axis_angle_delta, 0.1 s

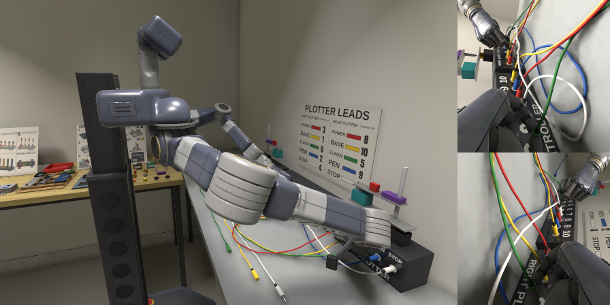R 542 -392 46, 61 3 -79, -3 100 2, 1, tips 17 35 106, 18 58 108, 7 45 63, -10 44 55, -22 42 51. L 545 -47 48, 63 -4 -78, 2 100 -3, 1, tips 18 -35 106, 19 -57 108, 6 -45 63, -10 -44 56, -22 -42 51. Base. Camera 41 -814 486, 29 92 -27, 95 -30 -1

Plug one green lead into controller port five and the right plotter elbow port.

right position: 0.4 0.0 0.0; rotation: 0.53 -0.79 -0.30 0.1; gripper: 0.0; thumb: 0.1 0.9 -0.5; index: 0.1 -1.0 -0.6; middle: 0.0 0.0 0.0; ring: 0.0 0.0 0.0; little: 0.1 0.0 0.0
left position: 0.4 0.0 0.0; rotation: -0.38 -0.92 0.04 0.3; gripper: 0.0; thumb: 0.1 -1.0 -0.6; index: 0.1 0.9 -0.5; middle: 0.0 0.0 0.0; ring: 0.0 0.0 0.0; little: 0.0 0.0 0.0
base: 0.0 0.0 0.0
